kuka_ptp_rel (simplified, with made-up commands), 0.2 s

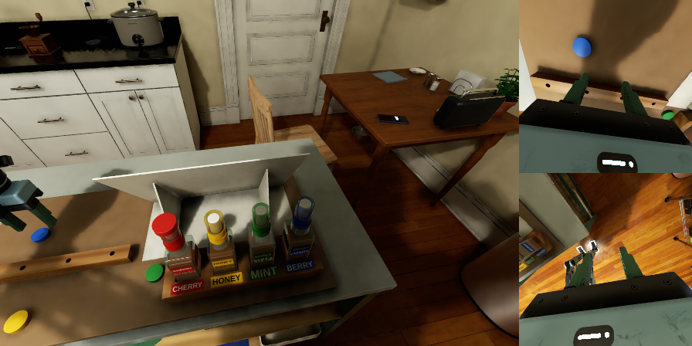R joints 129 84 -84 116 -77 110 -136, 360 -442 321, 0 0 -100, -17 -98 0, 49. L joints 101 75 -90 85 89 -81 19, 462 537 113, -2 -1 -100, 15 -99 1, 59. Torso joints 455. Base. Head -1 45. Camera 165 -1 573, 71 -1 -71, -2 -100 0

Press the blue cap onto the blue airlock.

R: PTP_REL {A1 0.06, A2 0.04, A3 0.05, A4 0.03, A5 0.04, A6 0.05, A7 0.00}
L: PTP_REL {A1 -1.38, A2 -3.19, A3 -2.93, A4 -11.43, A5 2.47, A6 4.27, A7 -8.71}
